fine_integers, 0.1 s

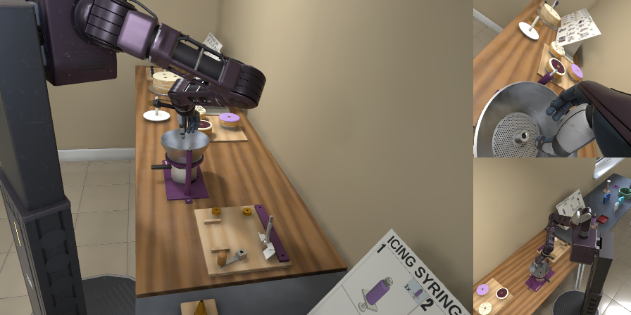R 369 -12 187, 2 -1 -100, 75 67 1, 31, tips 13 18 104, 17 61 105, 3 61 105, -11 61 102, -23 63 92. Base. Camera -274 -898 707, 63 61 -48, 73 -67 10
36890,-1186,18729,12719,28421,-28,3052,1265,1770,10445,1730,6090,10526,349,6075,10522,-1061,6071,10191,-2296,6289,9192,0,0,0

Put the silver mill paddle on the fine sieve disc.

36915,-1155,22164,12710,28446,-76,3095,1302,1746,10446,1727,6086,10528,351,6155,10521,-1058,6045,10187,-2269,6260,9192,0,-12,2
